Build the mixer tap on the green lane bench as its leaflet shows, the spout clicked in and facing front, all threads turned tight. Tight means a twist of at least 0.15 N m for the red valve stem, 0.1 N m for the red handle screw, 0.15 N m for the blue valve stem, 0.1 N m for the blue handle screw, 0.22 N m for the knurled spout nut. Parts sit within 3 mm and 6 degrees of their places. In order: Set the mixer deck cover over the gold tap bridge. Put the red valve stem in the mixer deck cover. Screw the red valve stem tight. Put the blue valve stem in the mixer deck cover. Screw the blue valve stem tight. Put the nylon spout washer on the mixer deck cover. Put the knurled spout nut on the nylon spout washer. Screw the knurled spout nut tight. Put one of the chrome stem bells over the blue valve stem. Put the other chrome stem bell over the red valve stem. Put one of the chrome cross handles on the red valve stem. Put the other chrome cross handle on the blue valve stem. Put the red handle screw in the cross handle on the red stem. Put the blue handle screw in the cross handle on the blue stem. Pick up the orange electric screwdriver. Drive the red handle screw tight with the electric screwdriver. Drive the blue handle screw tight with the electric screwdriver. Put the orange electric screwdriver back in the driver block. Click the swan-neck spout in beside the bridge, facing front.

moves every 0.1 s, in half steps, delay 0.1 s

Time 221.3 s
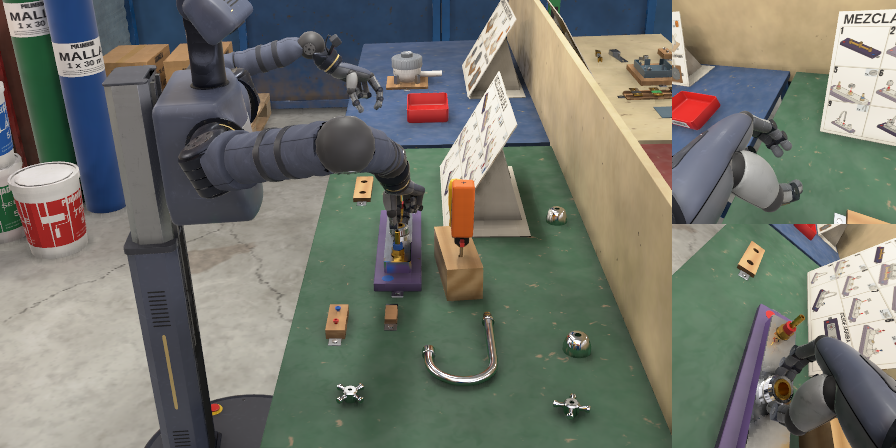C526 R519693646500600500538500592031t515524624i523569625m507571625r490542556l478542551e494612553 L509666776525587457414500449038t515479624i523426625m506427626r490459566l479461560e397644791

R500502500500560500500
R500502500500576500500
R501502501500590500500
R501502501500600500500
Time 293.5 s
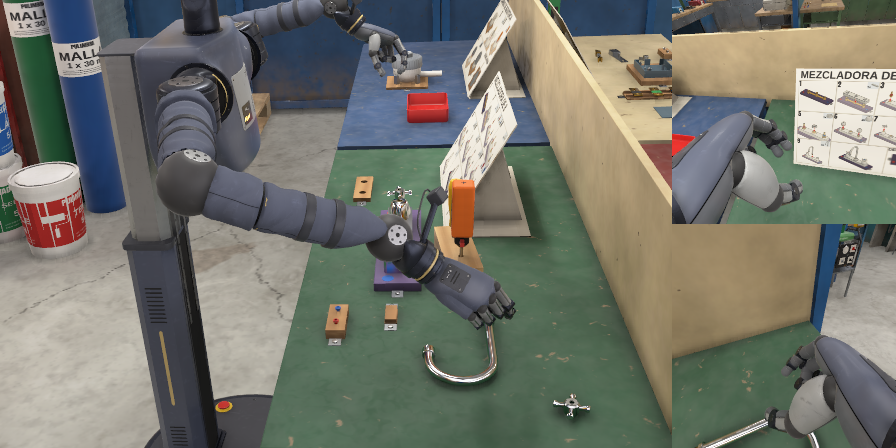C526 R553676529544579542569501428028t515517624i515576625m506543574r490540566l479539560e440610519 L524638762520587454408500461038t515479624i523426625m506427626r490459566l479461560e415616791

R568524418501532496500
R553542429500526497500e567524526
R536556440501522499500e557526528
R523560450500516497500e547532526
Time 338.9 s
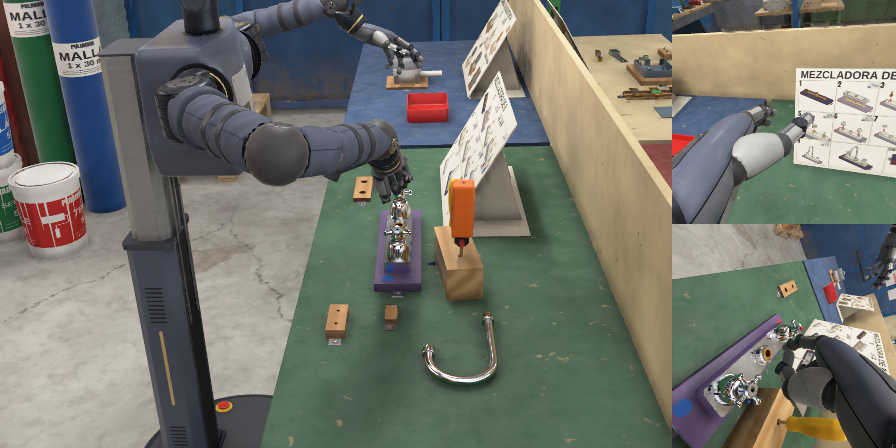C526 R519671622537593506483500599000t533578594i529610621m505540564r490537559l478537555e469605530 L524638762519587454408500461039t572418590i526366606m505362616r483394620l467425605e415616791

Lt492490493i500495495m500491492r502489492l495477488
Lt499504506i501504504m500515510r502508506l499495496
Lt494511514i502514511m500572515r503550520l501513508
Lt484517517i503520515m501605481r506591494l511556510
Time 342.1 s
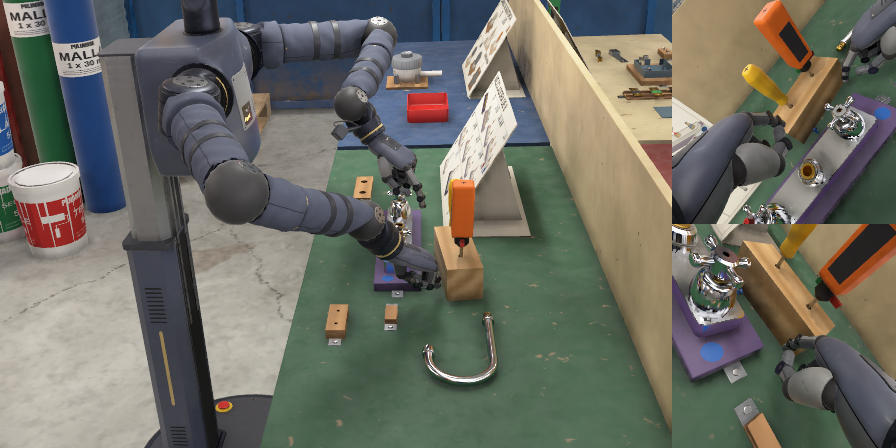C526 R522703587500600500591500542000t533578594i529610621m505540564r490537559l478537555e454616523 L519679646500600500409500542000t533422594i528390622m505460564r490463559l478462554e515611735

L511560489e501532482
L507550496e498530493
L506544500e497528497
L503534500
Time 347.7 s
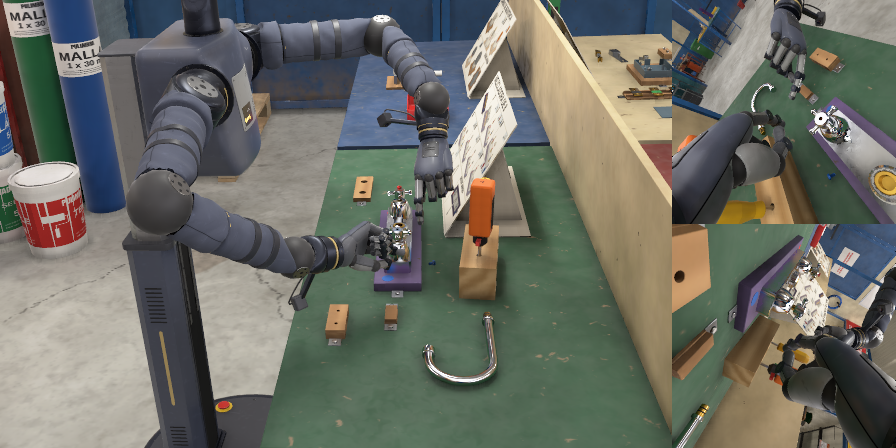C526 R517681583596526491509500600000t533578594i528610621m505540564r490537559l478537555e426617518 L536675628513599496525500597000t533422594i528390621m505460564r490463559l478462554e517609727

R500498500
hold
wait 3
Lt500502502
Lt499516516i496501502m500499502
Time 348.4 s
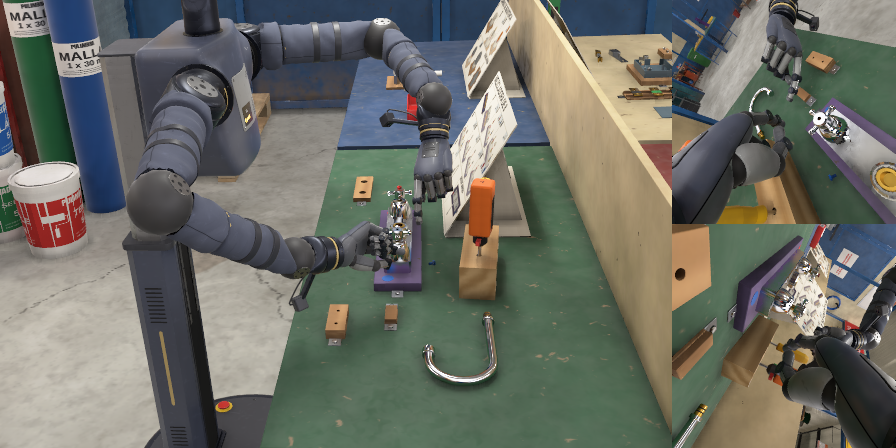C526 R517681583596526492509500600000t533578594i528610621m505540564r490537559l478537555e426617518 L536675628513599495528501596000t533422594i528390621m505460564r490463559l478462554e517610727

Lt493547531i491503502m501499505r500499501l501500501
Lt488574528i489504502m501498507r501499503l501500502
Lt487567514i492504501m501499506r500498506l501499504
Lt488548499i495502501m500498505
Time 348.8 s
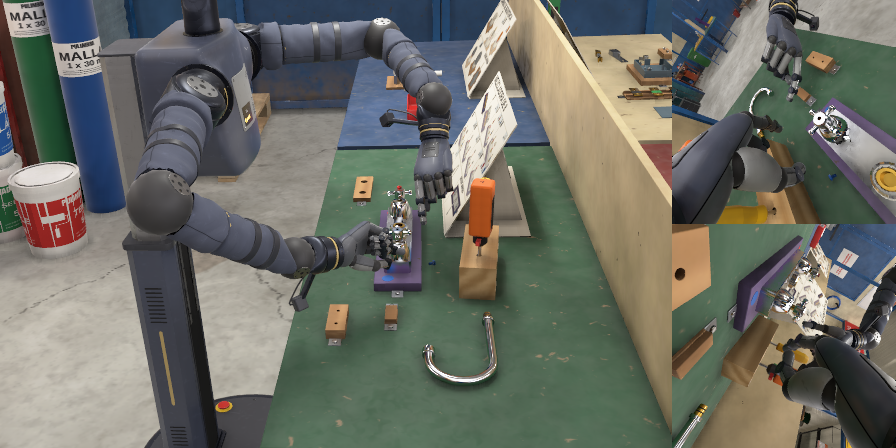C526 R517681583596526492509500600000t533578594i528610621m505540564r490537559l478537555e426617518 L536675628513599495528501596037t525477627i518393623m506459570r490462561l478462556e517610727

Lt493524495m500498504l500499503
Lt496511497
Lr500499501
hold
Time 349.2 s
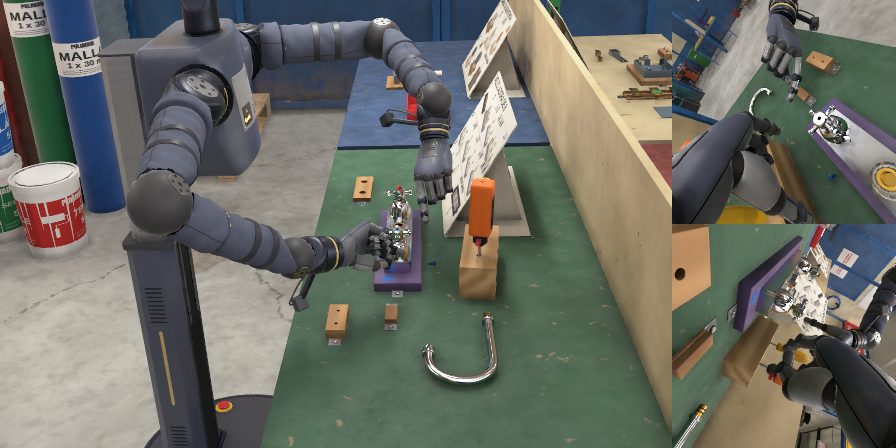C526 R517681583596526492509500600000t533578594i528610621m505540564r490537559l478537555e426617518 L536675628513599495528501596072t515512623i515394624m506456575r490460565l478461559e517610727

hold
L500506500t500487502i500508502
L500514500t500484500i500511502
L503526500t500485498i500515500e501504493
L506538500t500490493i500512495e501512490
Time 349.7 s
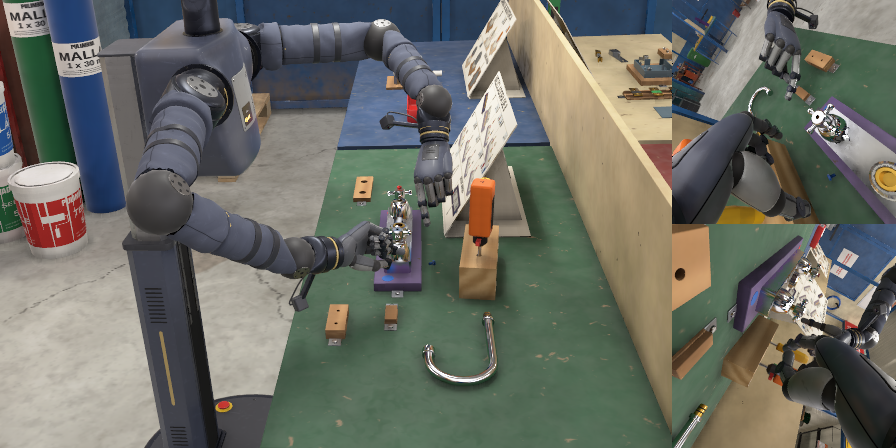C526 R517681583596526492509500600000t533578594i528610621m505540564r490537559l478537555e426617518 L536677628513599495528501596054t515499624i515404626m506456575r490460566l478461559e517611727

L506548500501500499500t500489486i500511488e500526492
L503554500t501490491i500510492e500534489
L504550501500500500500t500488499i501514497m500500497r500500498l501499498e500530489
L506540500t499500497i500502493m500500499r500500501l501500500e498524493
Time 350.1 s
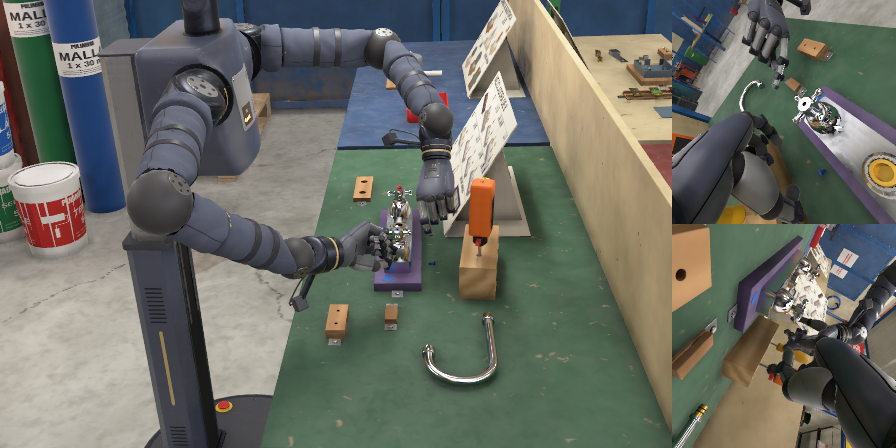C526 R517681583596526492509500600000t533578594i528610621m505540564r490537559l478537555e426617518 L537687628513599496528500596032t516485612i515420616m506456575r490460566l478461559e517616724

L503530500t500495494i500503498r501500500e497520497
L503518500t501487490i501509497m500500498r500499498l500500499
L500508500t500501500i500499499m500500501r500500501l500500501
Lt500496499i501507493m500500499r500500499l500500499
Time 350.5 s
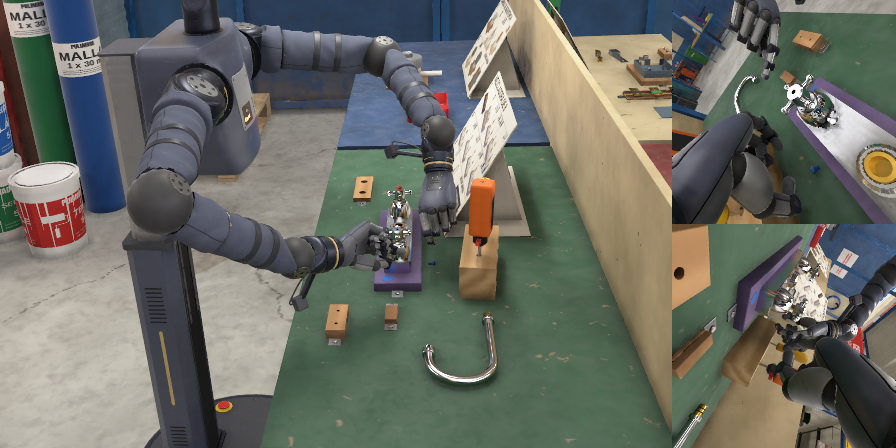C526 R517681583596526492509500600000t533578594i528610621m505540564r490537559l478537555e426616518 L538693628513599496527500596018t516475607i516429613m506456572r490459564l479461558e516620723

Lt499511501i499491496m500500502r500500502l500500501
Lt501499497i500496497r500500501
Lt501498499i500503500
Lt501495499
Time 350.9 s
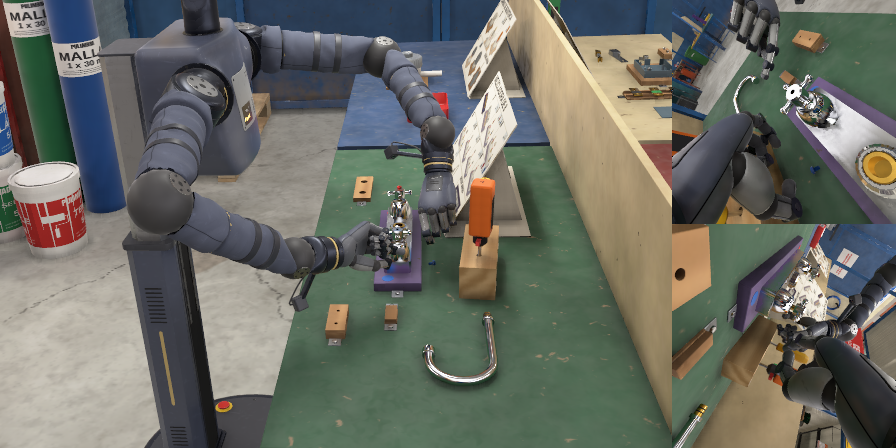C526 R517681583596526492509500600000t533578594i528610621m505540564r490537559l478537555e426616518 L537693628513599496528500596025t516480607i516424608m506456574r490460566l478461559e516620723

Lt501496500i501505500
Lt501497500i501505500
hold
hold
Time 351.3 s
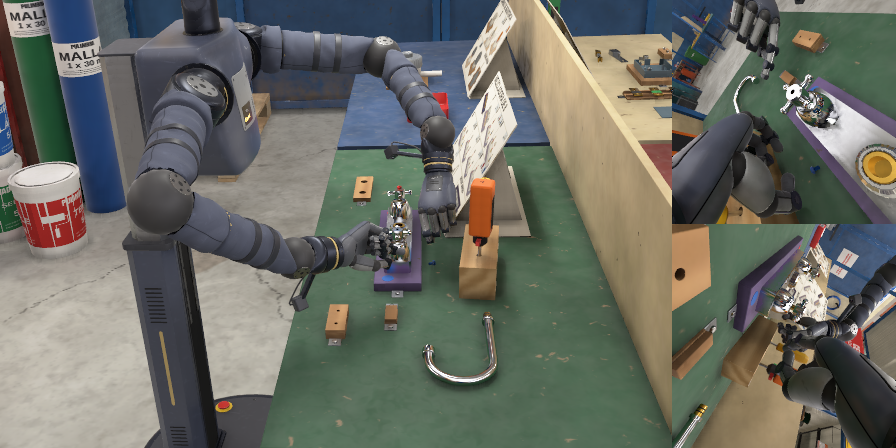C526 R517681583596526492509500600000t533578594i528610621m505540564r490537559l478537555e426616518 L537693628513599496528500596015t517474607i517432608m506456574r490460566l478461559e516620723

Lt500498500
Lt499501499i500502499
Lt500496498i501506498m500500498r500500498l500500499
L500502500t500500499i500501499m499500500r499500500l501500500
L500510500t500495499i500504499m500500499r500500498l501500499
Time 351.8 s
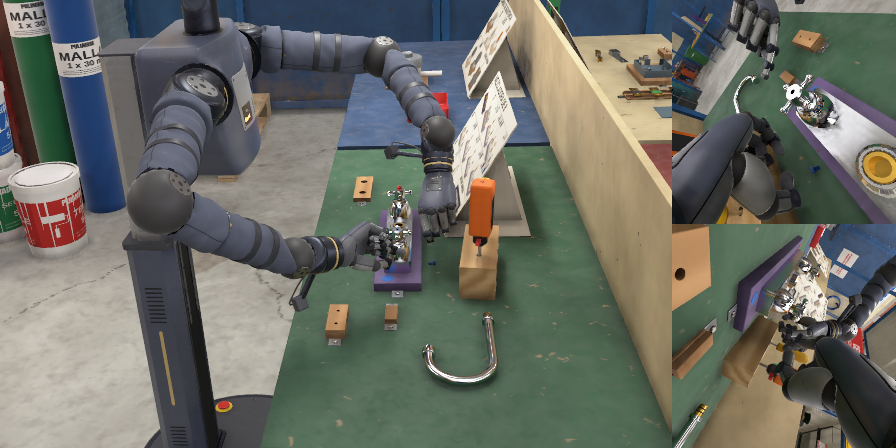C526 R517681583596526492509500600000t533578594i528610621m505540564r490537559l478537555e426616518 L537693628513599496528500596010t517472606i518438607m506456573r490460565l478461559e516620723

L500520500t500500501i499497501m500500501r500500501l500500501
L500534500
L500544500l500500501
L500540500
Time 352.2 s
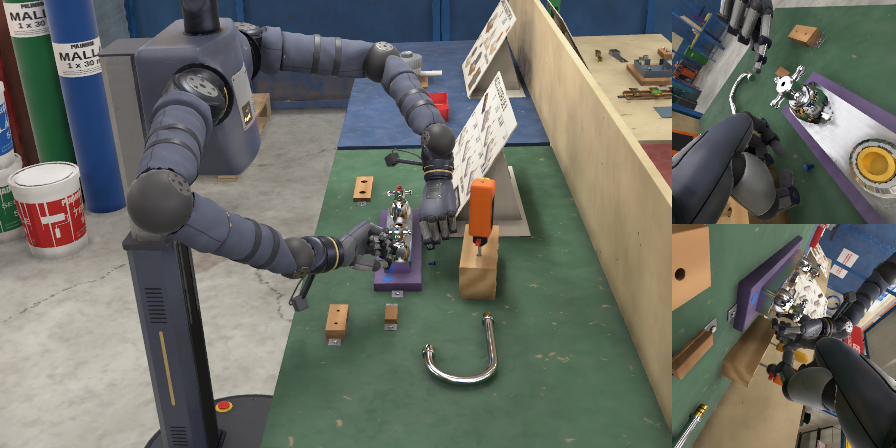C526 R517681583596526492509500600000t533578594i528610621m505540564r490537559l478537555e426616518 L538699628513599496527500596010t517471606i518435607m506456574r490460566l478461560e516623723

L500528500
L499512501
hold
hold
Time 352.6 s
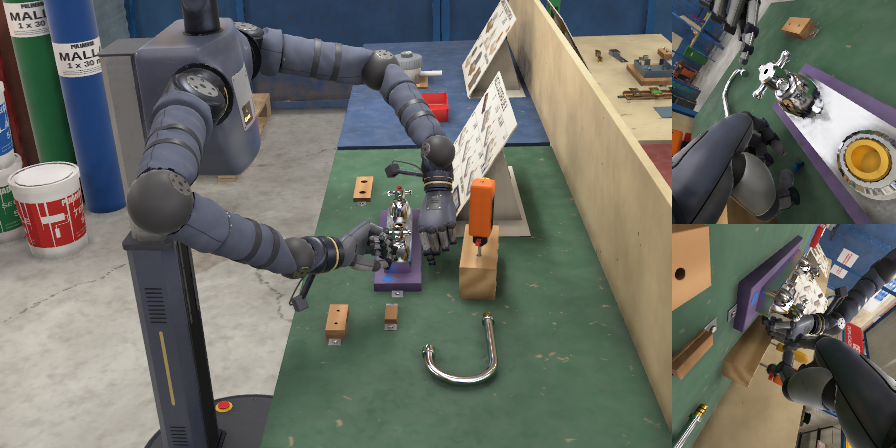C526 R517681583596526492509500600000t533578594i528610621m505540564r490537559l478537555e426616518 L537704628513599496528500596011t517471606i517435608m506456574r490460566l479461560e515628721

L500500500
hold
L500504500
L500510500
L500516500
L500520503
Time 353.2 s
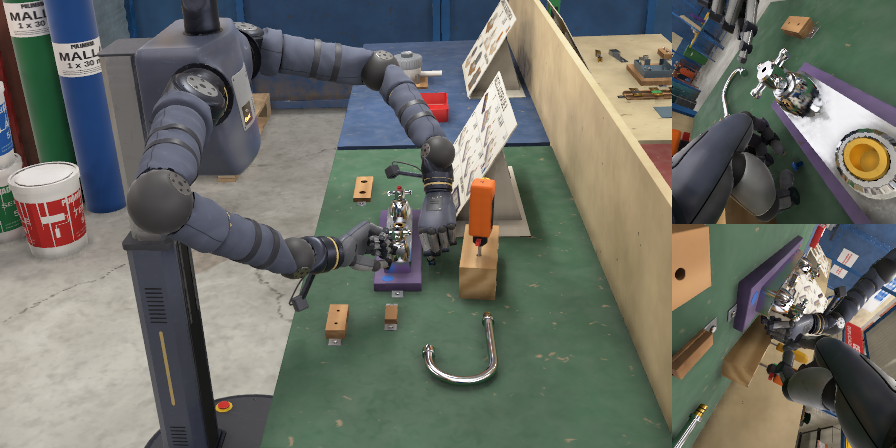C526 R517681583596526492509500600000t533578594i528610621m505540564r490537559l478537555e426616518 L538705628513599496528500596011t517471606i517435608m506456574r490460566l479461560e515628721

L500520503e500506494
L500518500
L500510500
L500506500
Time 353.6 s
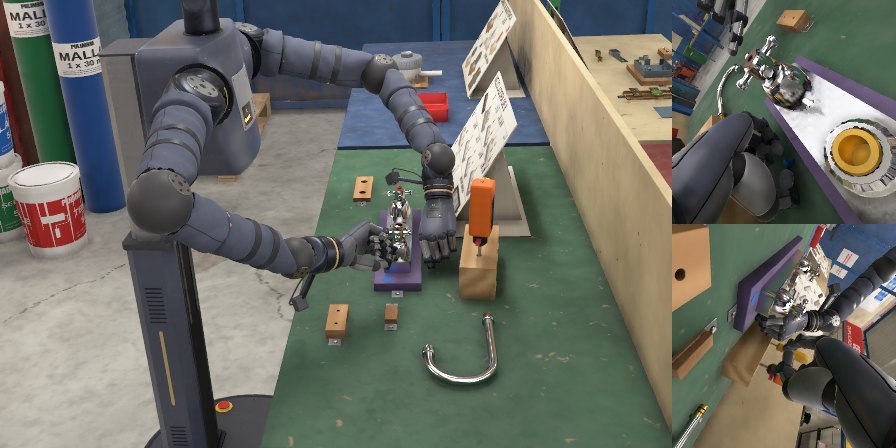C526 R517681583596526492509500600000t533578594i528610621m505540564r490537559l478537555e426617518 L538709628513599496527500596011t517471606i517435608m506456574r490460566l479461560e515630720

L500502500
hold
hold
Lt500495500i500505500
hold
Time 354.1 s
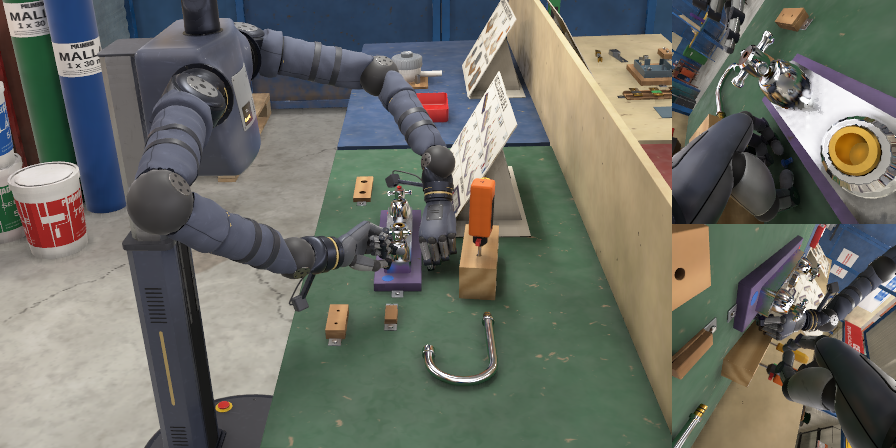C526 R517681583596526492509500600000t533578594i528610621m505540564r490537559l478537555e426617518 L538710628513599496528500596011t517471606i517435608m506456574r490460566l479461560e514631720

hold
Li500505500
Lt500499500i500505500
Lt500499500i500505500
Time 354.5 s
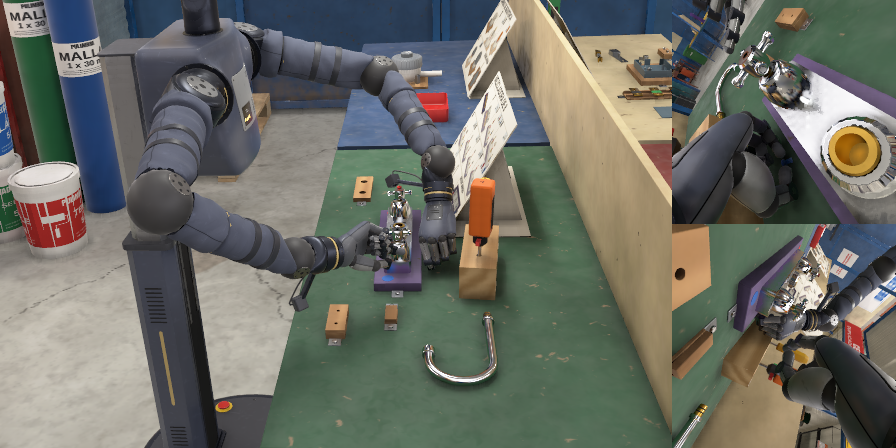C526 R517681583596526492509500600000t533578594i528610621m505540564r490537559l478537555e426617518 L538710628513599496528500596003t517466606i518440608m506456574r490460566l479461560e514631720

Lt500497500i500505500
Lt500501499i500501499
Lt501499498i501502498m500500499r500500498l500500498
Lm500500497r500500497
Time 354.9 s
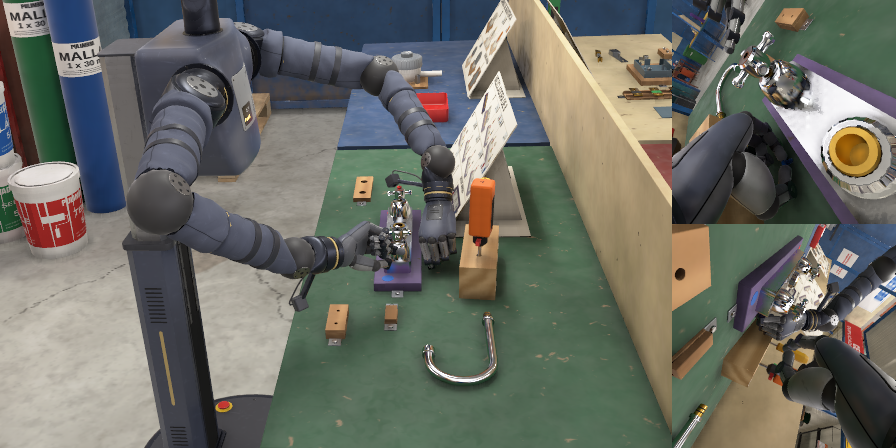C526 R517681583596526492509500600000t533578594i528610621m505540564r490537559l478537555e426617518 L538710628513599496528500596000t517466607i518444609m506456574r490460566l479461560e514631720

Lt500498499l501500497
Li500502500m500500497r500500497
L500496500m500500497l500499498
L500490500t500499500r500499498
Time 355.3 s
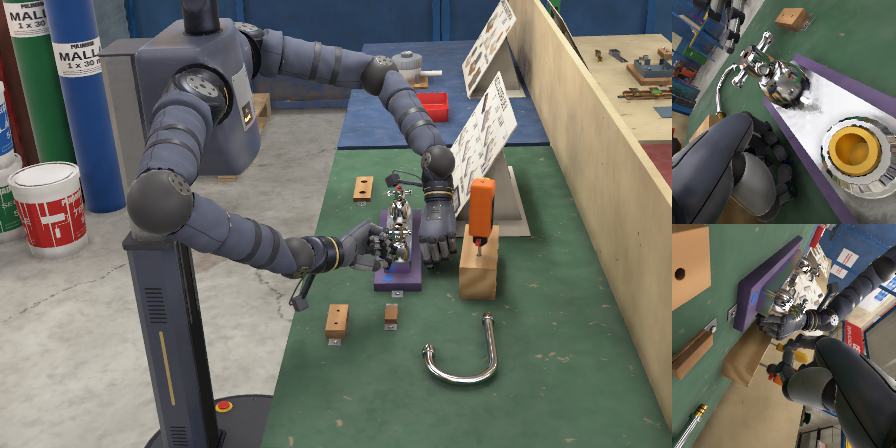C526 R517681583596526492509500600000t533578594i528610621m505540564r490537559l478537555e426617518 L538710628513599496528500596000t518465605i519444607m506456571r490460563l479461557e514631720

L500484500t500498500i500503499l500499499
L500482500
L500480500
L499478501
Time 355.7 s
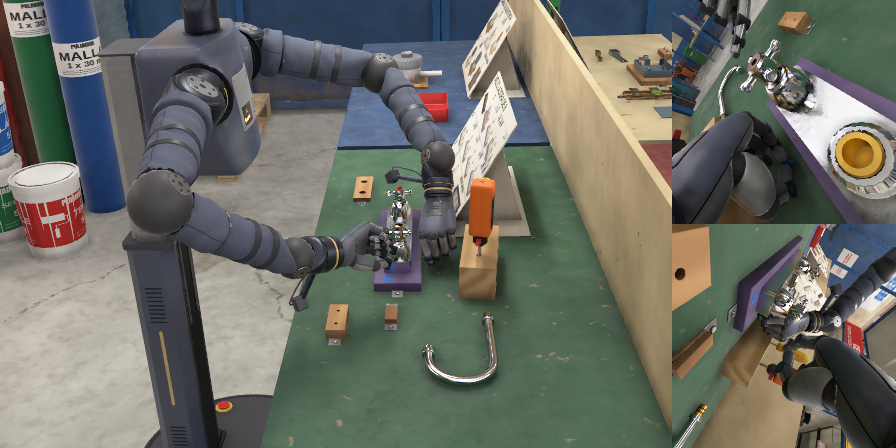C526 R517681583596526492509500600000t533578594i528610621m505540564r490537559l478537555e426617518 L538707628514599496528500596000t517465606i519445608m506456568r490459561l479460555e515629721

L500482500
hold
L500498500
hold
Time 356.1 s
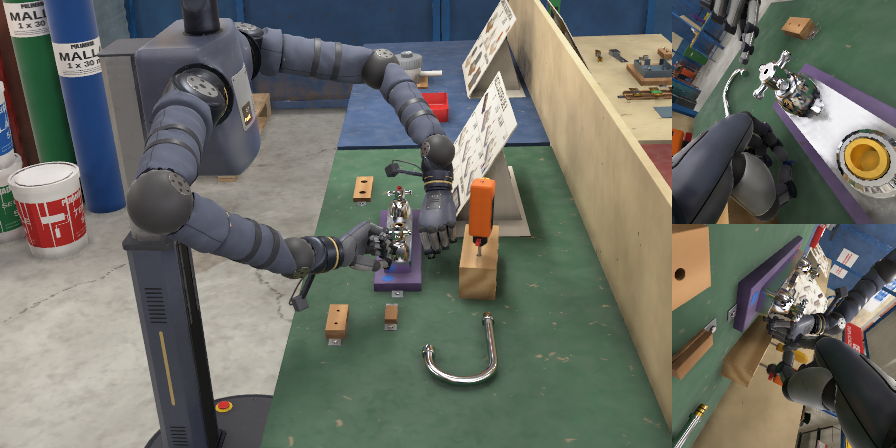C526 R517681583596526492509500600000t533578594i528610621m505540564r490537559l478537555e426617518 L538704628513599496528500596000t517465606i519445608m506456568r490459561l479460555e515627722

hold
L500494500
L500484500
L500472500
L499460501
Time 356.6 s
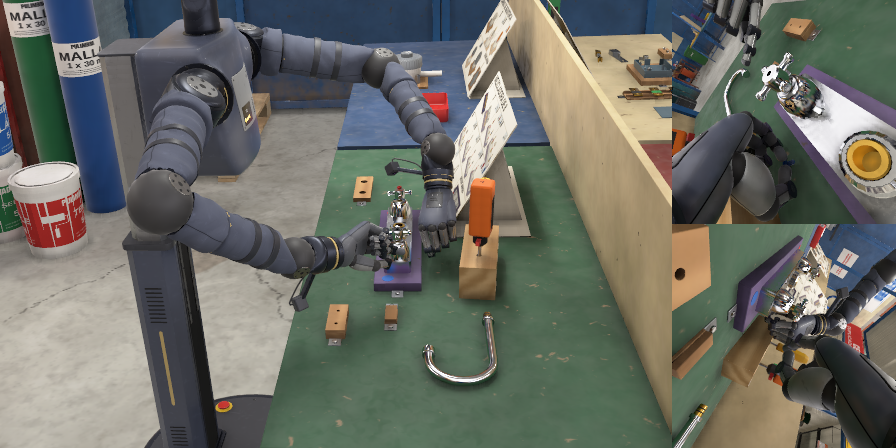C526 R517681583596526492509500600000t533578594i528610621m505540564r490537559l478537555e426617518 L538702628514599496528500596000t517465606i519445608m506456568r490459561l479460555e515626722

L499448501501500499500e506460508
L497438500500498497500e506450511
L493432499498496493500
L487432499497492486500
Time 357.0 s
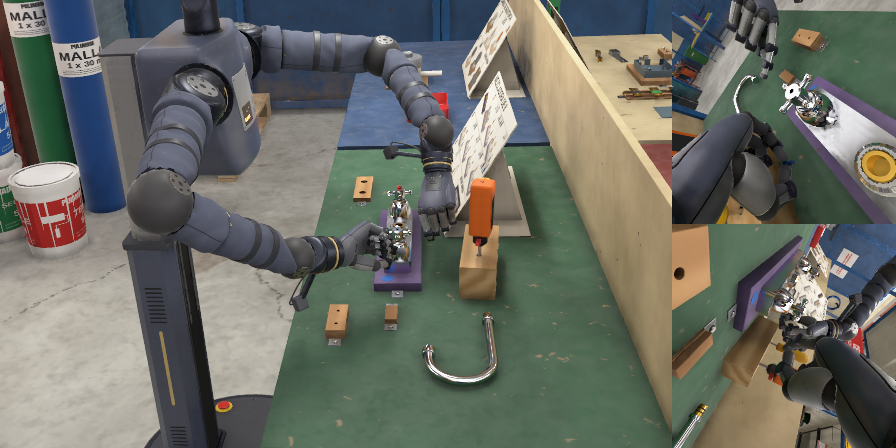C526 R517681583596526492509500600000t533578594i528610621m505540564r490537559l478537555e426616518 L537691628515599496527500596000t517465606i519445608m506456568r490459561l479460555e516618724

L482434499498490479500
L479438499497488475500
L476446499497486472500
L473456496495486470500
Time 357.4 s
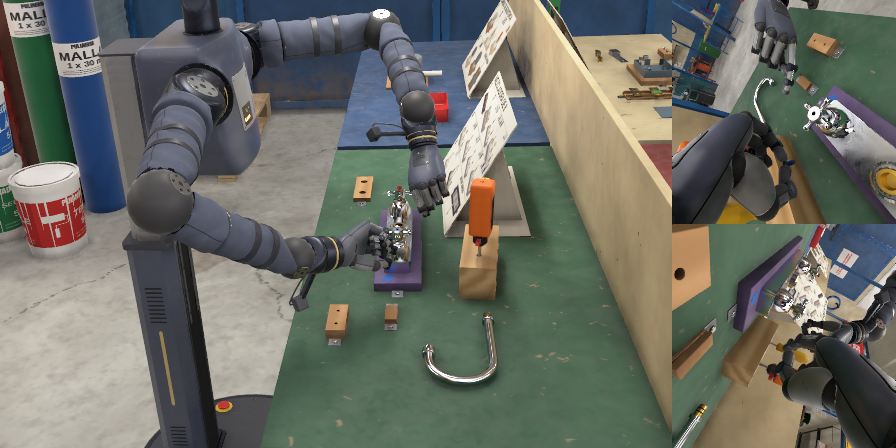C526 R517681583596526492509500600000t533578594i528610621m505540564r490537559l478537555e426617518 L535677628529595495520499598000t517465606i519445608m506456568r490459561l479460555e516603727

L476468493497486469500e499492501
L482478493497484469500
L483488492498482467500
L483498492500482469500
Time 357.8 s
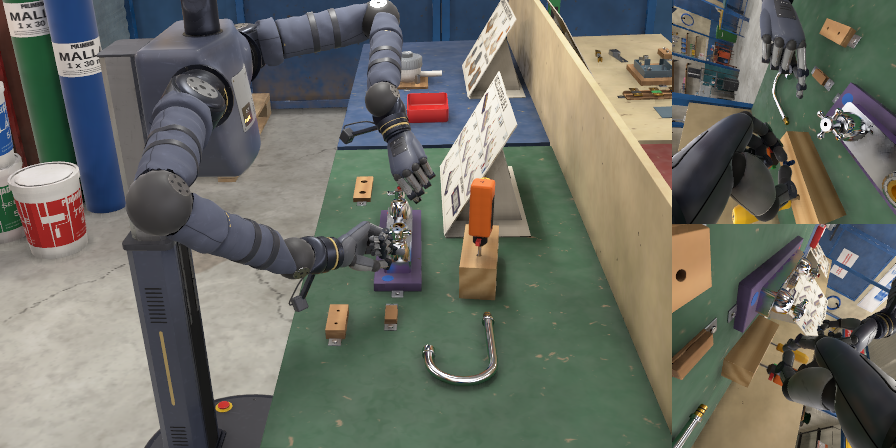C526 R517681583596526492509500600000t533578594i528610621m505540564r490537559l478537555e426617518 L530669627550586497509498600000t517465606i519445608m506456568r490459561l479460555e516600728

L484502490500484469500
L484502490501484467500
L484502490501484467500
L483504492501484467500
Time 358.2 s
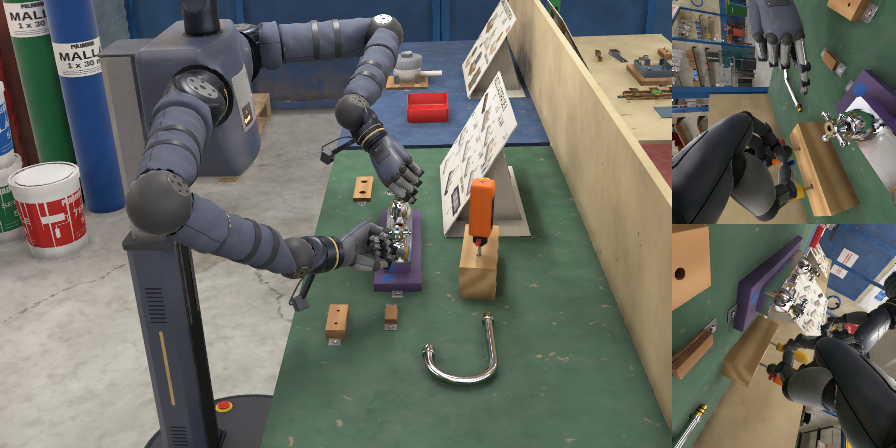C526 R517681583596526492509500600000t533578594i528610621m505540564r490537559l478537555e426617518 L528669625569572504496498600000t517465607i519445608m506456568r490459561l479460555e518608721

L483506492504484467500
L484504490507482467500e498522422
L484504490508482469500e495514419
L486504492508484469500e489520422
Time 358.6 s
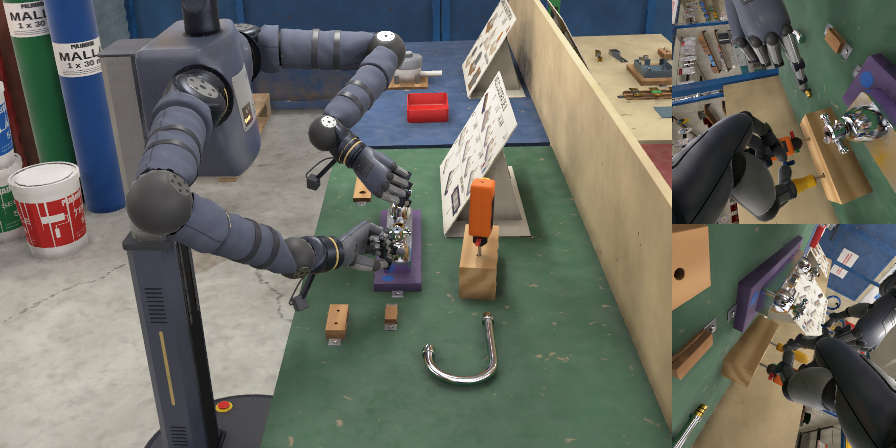C526 R517681583596526492509500600000t533578594i528610621m505540564r490537559l478537555e426617518 L525669624583554515483499599000t517465607i519445608m506456568r490459561l479460555e518614707

L486504492508484469500e485538432
L487504490509484470500e481554442
L486508492509484470500e478558448
L487510493508484474500e477554455
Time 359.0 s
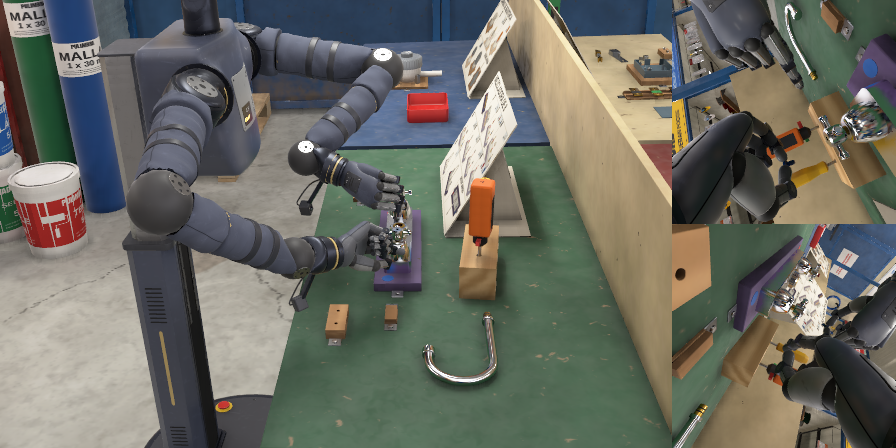C526 R517681583596526492509500600000t533578594i528610621m505540564r490537559l478537555e426616518 L522669622590533528471498596000t517465607i519445608m506456568r490459561l479460555e515622693

L490514493507488479500e478546468
L493518496505492483500e481538476
L496520499503496489500e486532489
L499518501e490528499
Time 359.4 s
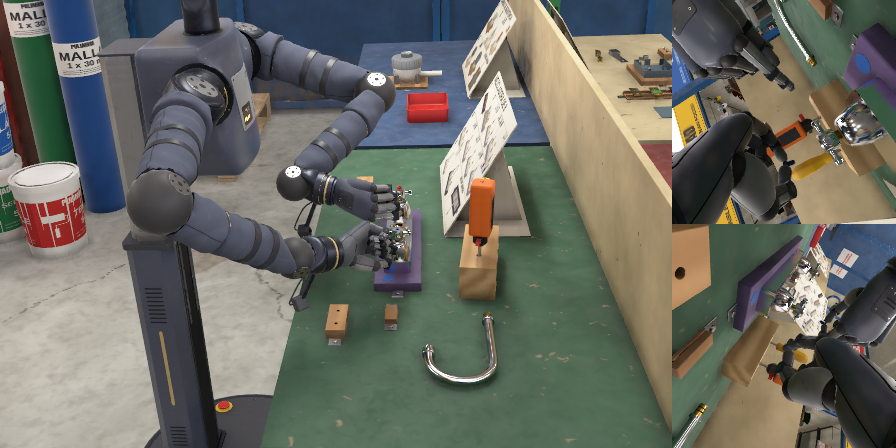C526 R517681583596526492509500600000t533578594i528610621m505540564r490537559l478537555e426617518 L520671621591517537462499593000t517466607i519445608m506456568r490459561l479460555e510632686

L500514500500498497500e493524504
L500510500e494522506
L500504500500500500500
L500502500
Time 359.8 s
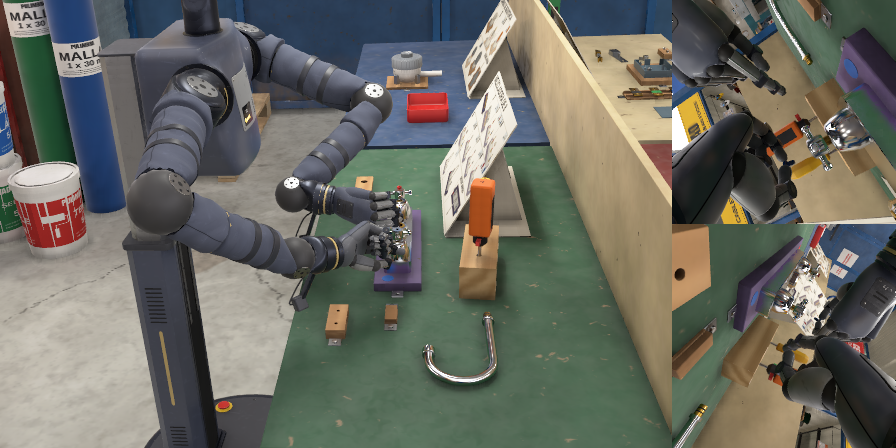C526 R517681583596526492509500600000t533578594i528610621m505540564r490537559l478537555e426617518 L520674621591514539461500592000t517466607i519445608m506456568r490459561l479460555e508637686

hold
hold
L500502500496500501500
L499504499490500502500e494520511
L497508500487500502500
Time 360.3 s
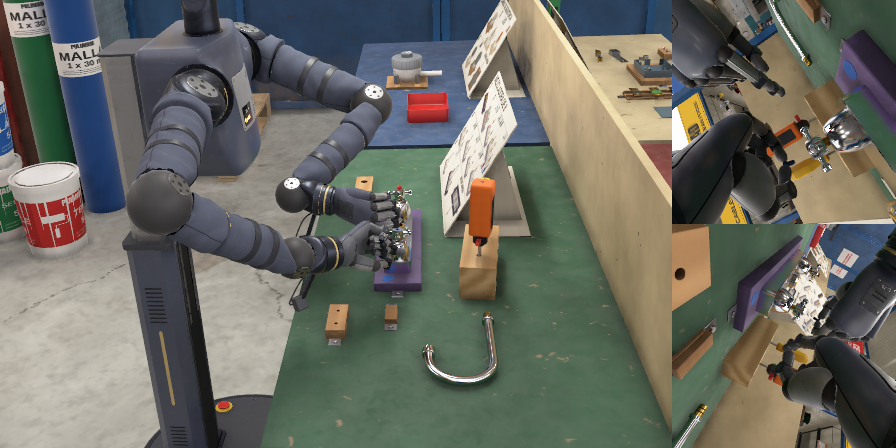C526 R517681583596526492509500600000t533578594i528610621m505540564r490537559l478537555e426617518 L520674621591515539461501592000t517466607i519445608m506456568r490459561l479460555e508638686

L499512501484500502500e492530517
L500512500486500500500t501497499e490530516
L500512500e490528513
L500510500e490522510
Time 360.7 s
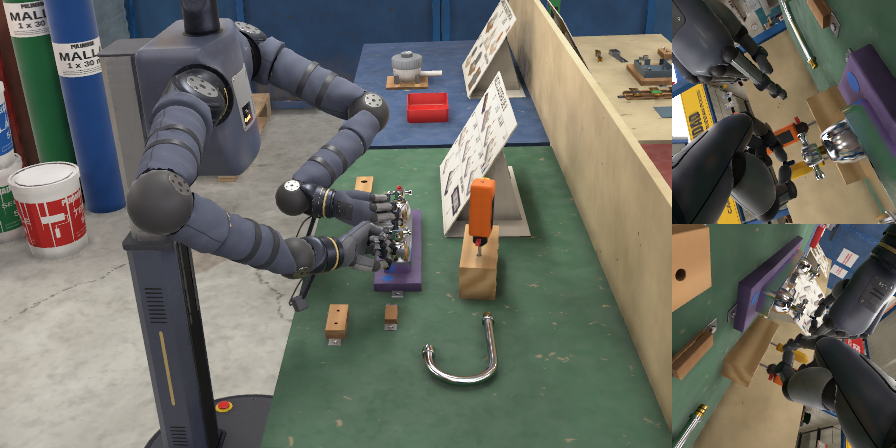C526 R517681583596526492509500600000t533578594i528610621m505540564r490537559l478537555e426617518 L519677621591520537461510591000t517465607i519445608m506456568r490459561l479460555e506644690

Le492518509
L499502501
hold
hold
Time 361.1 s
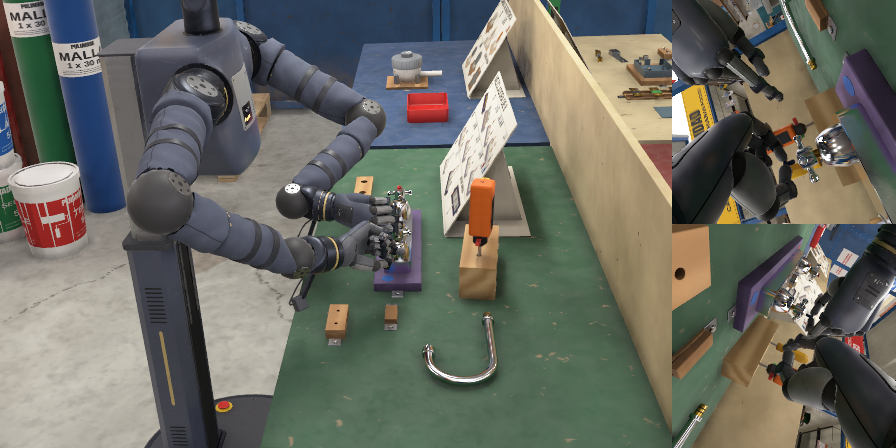C526 R517681583596526492509500600000t533578594i528610621m505540564r490537559l478537555e426616518 L519678621591520537461511591000t518465607i519445608m506456568r490459561l479460555e505648691

L500500500
hold
L500502500
L500504500e493516507
L500506500e490522510
L499506501e492518509
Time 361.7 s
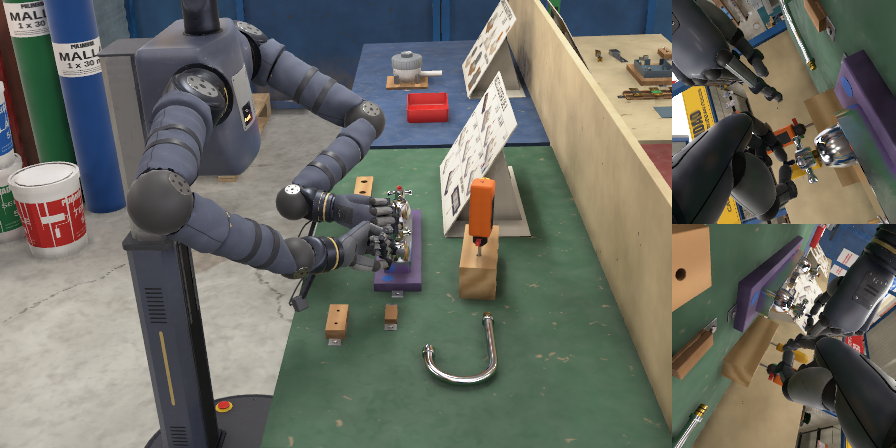C526 R517681583596526492509500600000t533578594i528610621m505540564r490537559l478537555e426617518 L519679621591520537461510591000t518465607i519445608m506456568r490459561l479460555e504649692

L500504500e492516509
L500504500e492516509
L500504500e492516509
Le492514509
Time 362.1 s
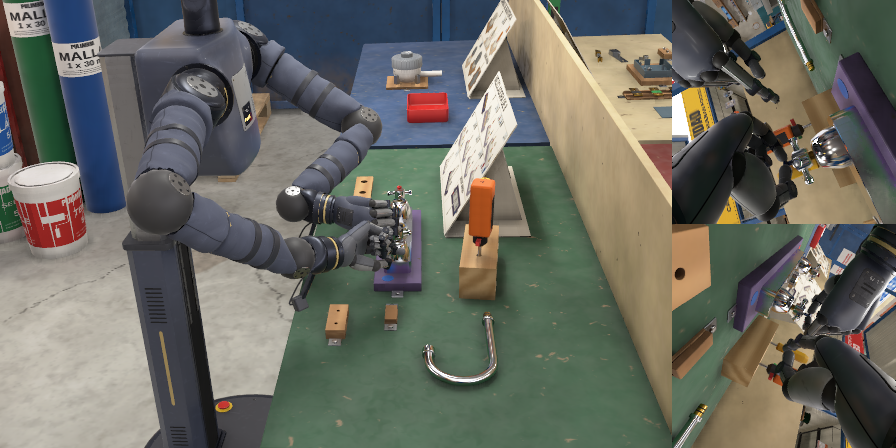C526 R517681583596526492509500600000t533578594i528610621m505540564r490537559l478537555e426616518 L519680621591520537461510591000t518465607i519445608m506456568r490459561l479460555e502653694

hold
hold
hold
L499500501e497508506
L500500503e494514509
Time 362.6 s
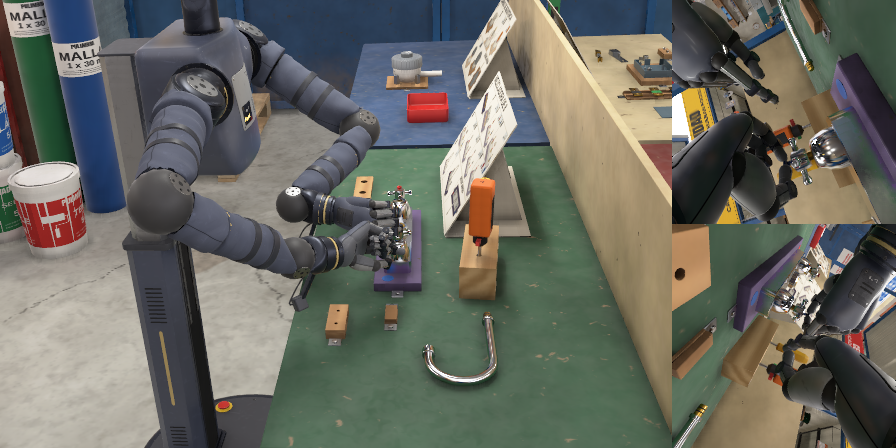C526 R517681583596526492509500600000t533578594i528610621m505540564r490537559l478537555e426616518 L519680621591520537461510591000t518465607i519445608m506456568r490459561l479460555e501655695

Le492514509
L500500500
L500502500e490516507
L500504500e487520510
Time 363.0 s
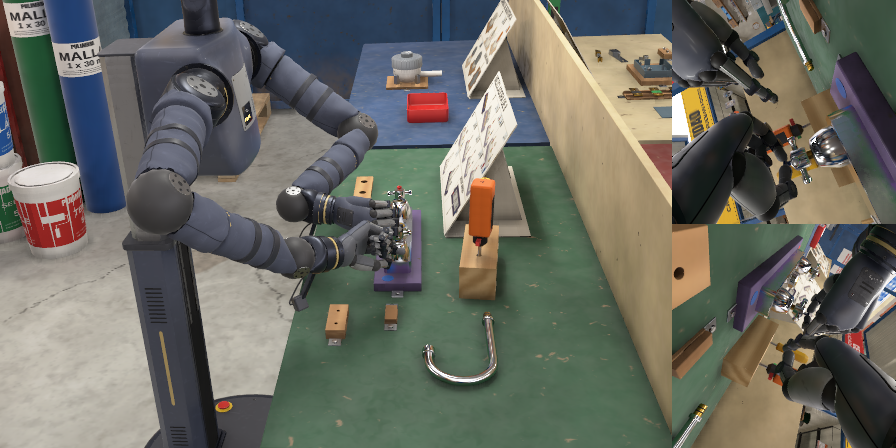C526 R517681583596526492509500600000t533578594i528610621m505540564r490537559l478537555e426616518 L519680621591520537461510591000t518465607i519445608m506456568r490459561l479460555e500657696

hold
hold
hold
hold
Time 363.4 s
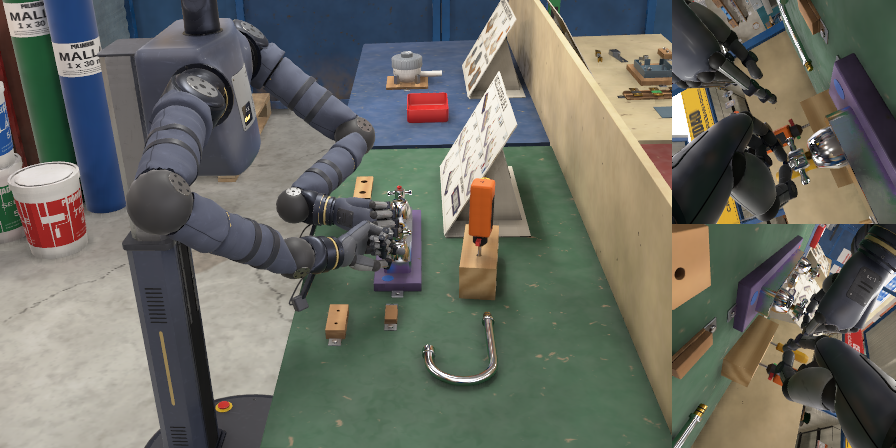C526 R517681583596526492509500600000t533578594i528610621m505540564r490537559l478537555e426617518 L519681621591520537461510591000t518465607i519445608m506456568r490459561l479460555e498660697

hold
L500502500e492512506
hold
Lt500498499
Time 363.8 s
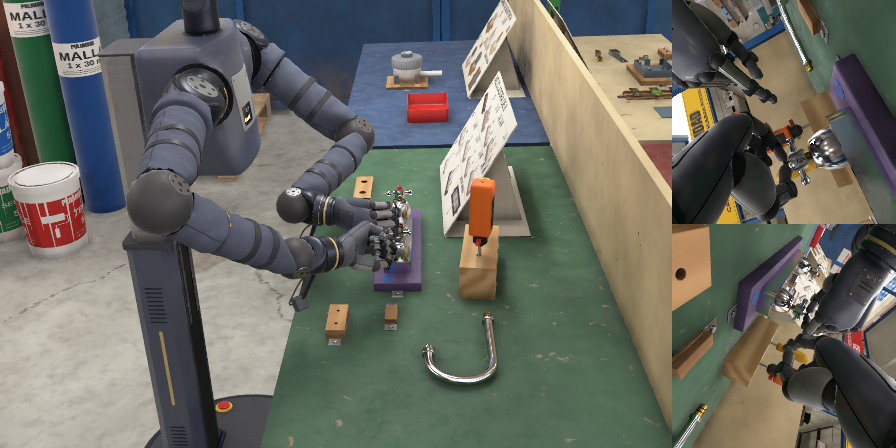C526 R517681583596526492509500600000t533578594i528610621m505540564r490537559l478537555e426617518 L519681621591520537461510591000t518465607i519445608m506456568r490459561l479460555e498660698

Lt500499500i500501500
Lt500501500i500499500
Lt500502500i500497500
Lt500504501i499496500
Lt500505502i499495500
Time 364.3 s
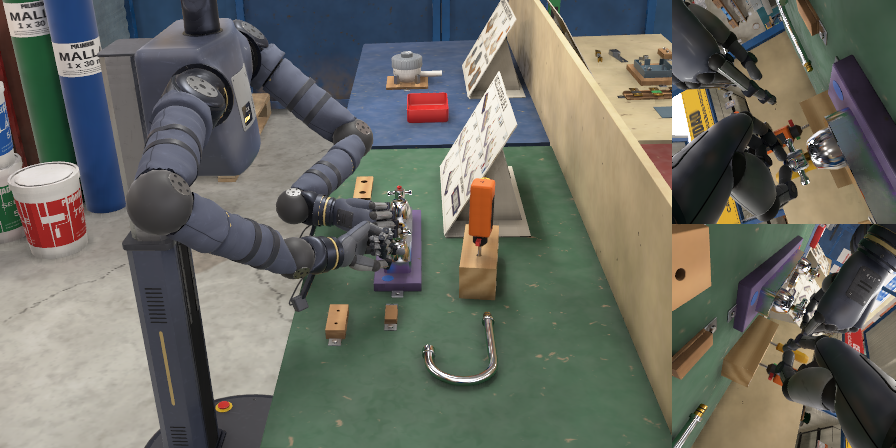C526 R517681583596526492509500600000t533578594i528610621m505540564r490537559l478537555e426617518 L519681621591520537461510591001t518466606i519444608m506456568r490459561l479460555e497661698

Lt500508502i499492500m500500502r500500502l500500502
Lt500508501
Lt500505499m500499503
Lt500498498m500500504r500500502l500500502
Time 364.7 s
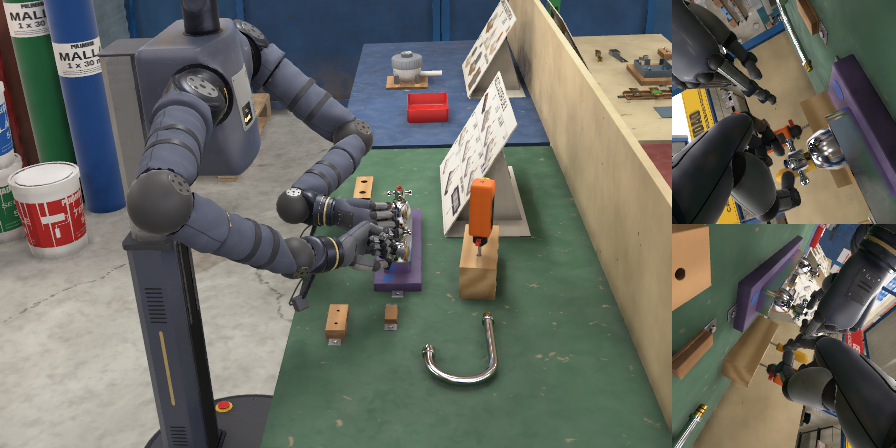C526 R517681583596526492509500600000t533578594i528610621m505540564r490537559l478537555e426617518 L519681621591520537461510591013t518474608i518436608m506456570r490459563l478460557e497661698

Lt500496498
Lt500496499r500500502
Ll500501501
Lr500501501
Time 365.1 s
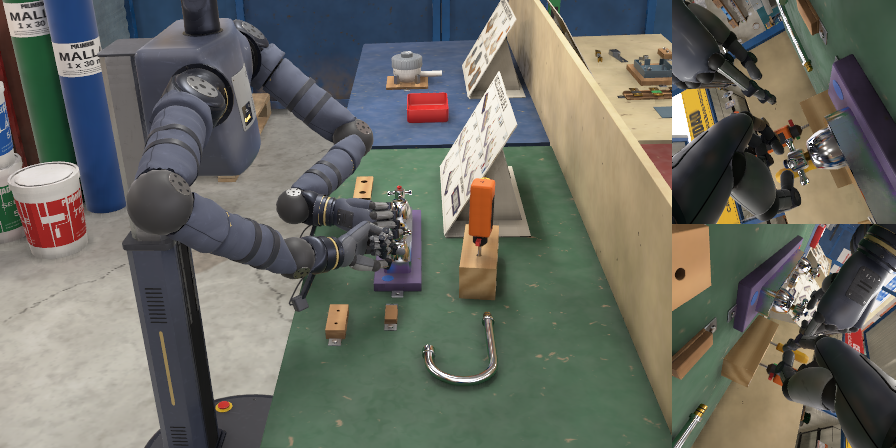C526 R517681583596526492509500600000t533578594i528610621m505540564r490537559l478537555e426617518 L519681621591520537461510591011t518472606i517434608m506457574r490459565l478460559e497661698

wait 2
Ll501500500
Re492504500
hold
Re490508502
hold
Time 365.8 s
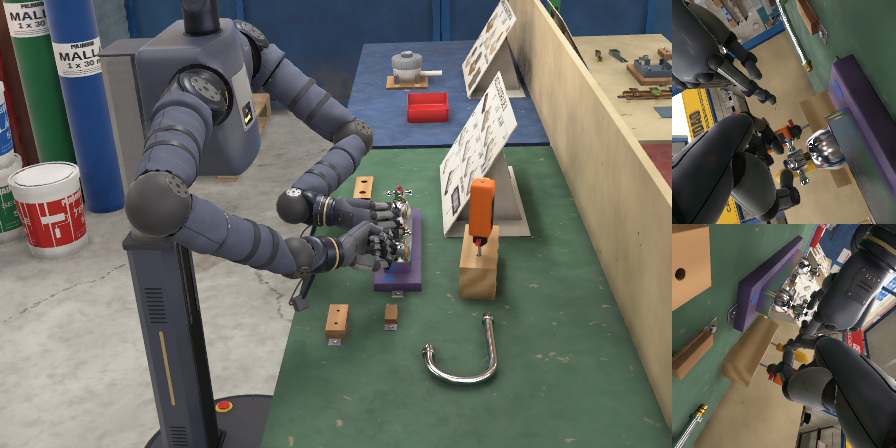C526 R517681583596526492509500600000t533578594i528610621m505540564r490537559l478537555e425617518 L519681621591520537461510591011t518471606i517434608m506457574r490460566l479461559e497661698

Re490508502
hold
hold
Re493508502
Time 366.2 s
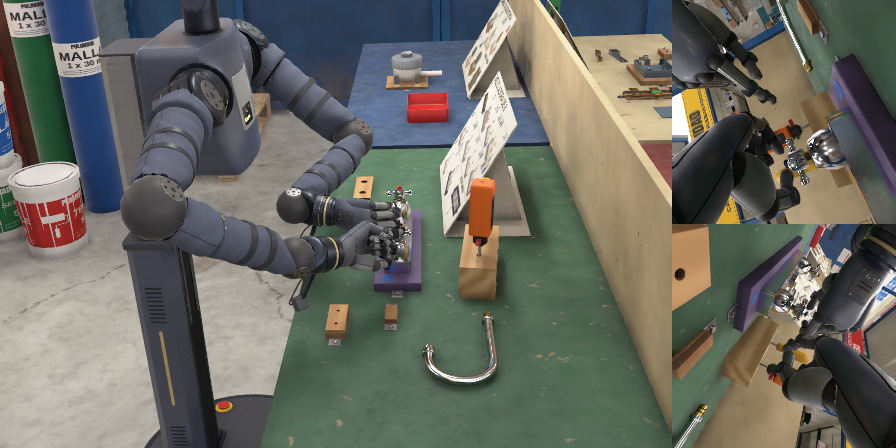C526 R517681583596526492509500600000t533578594i528610621m505540564r490537559l478537555e424619518 L519681621591520537461510591011t518471606i517434608m506457574r490460566l479461559e497661698

hold
Re487510502
hold
Re489512503
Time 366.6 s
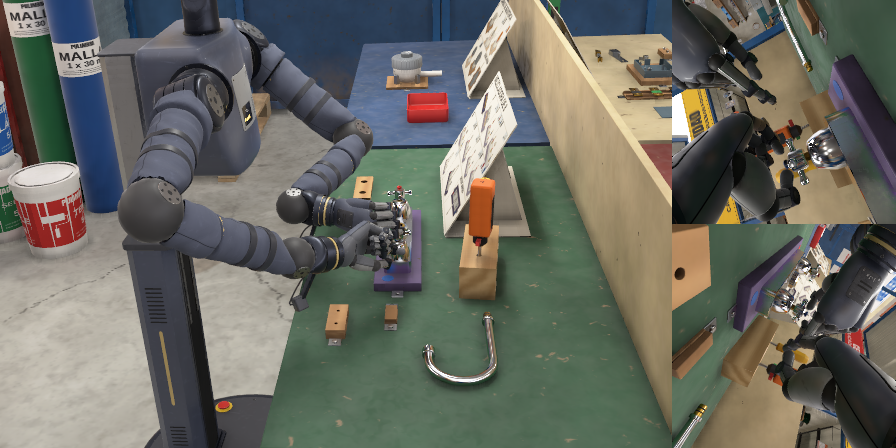C526 R517681583596526492509500600000t533578594i528610621m505540564r490537559l478537555e422620518 L519681621591520537461510591011t518471606i517434608m506457574r490460566l479461559e497661698

hold
Re489512503 L499498501
R503494503501506504500 L496492499503500503500e497504500
R503494506504514510500 L493484499507500504500e494508500
